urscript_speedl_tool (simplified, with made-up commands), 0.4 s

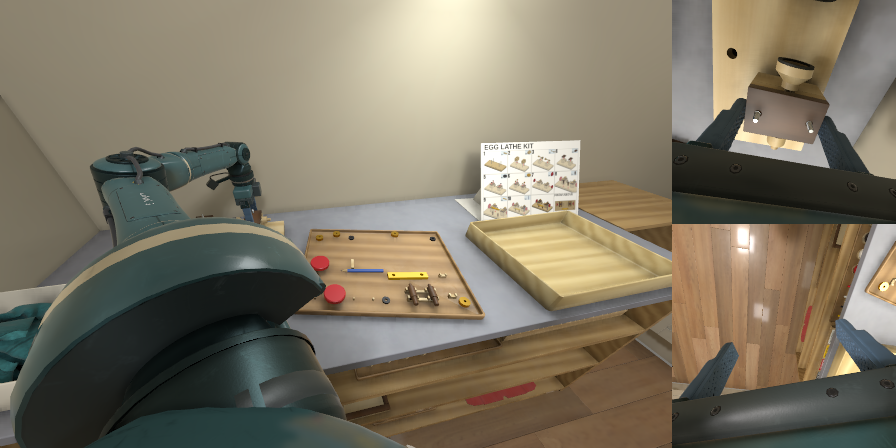R 430 159 75, 0 100 0, -54 0 84, 110. L -278 400 630, 2 100 1, -19 0 98, 79. Base. Head 57 34. Camera 494, 0 56 83, 100 0 0

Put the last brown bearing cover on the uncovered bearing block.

right: speedl(in_tool([0.000, 0.000, 0.000, 0.00, 0.00, 0.00]), a=5)
right: rq_move(0)
left: speedl(in_tool([0.000, 0.000, -0.003, 0.00, 0.00, 0.00]), a=5)
left: rq_move(29)
set_base([0.000, 0.000, 0.000])
set_head([0.00, 0.00])
